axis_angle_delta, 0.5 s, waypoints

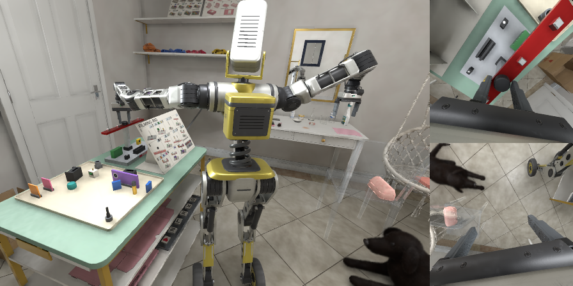R 192 -650 338, 0 0 -100, 0 100 0, 110. L 442 624 212, 0 0 -100, -6 100 0, 41. Base. Camera -782 228 560, 92 -13 -37, -13 -99 4

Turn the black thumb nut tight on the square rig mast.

left gripper: 0.1
base: 0.0 0.0 0.0
